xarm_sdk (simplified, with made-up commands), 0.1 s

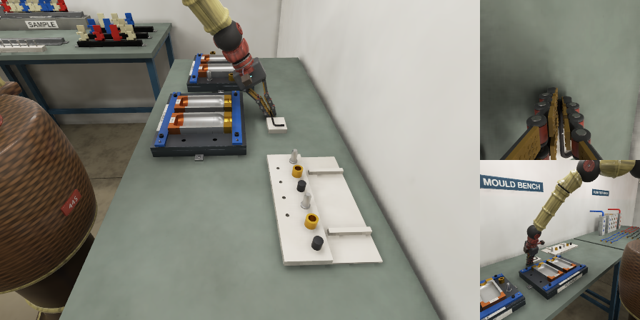R 663 432 24, 50 -1 -87, 86 11 50, 4. Camera 629 -334 481, -7 74 -67, 100 9 -1
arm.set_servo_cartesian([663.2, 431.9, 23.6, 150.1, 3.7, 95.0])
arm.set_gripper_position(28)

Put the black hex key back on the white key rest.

arm.set_servo_cartesian([663.0, 431.2, 20.8, 150.3, 3.3, 95.0])
arm.set_gripper_position(124)
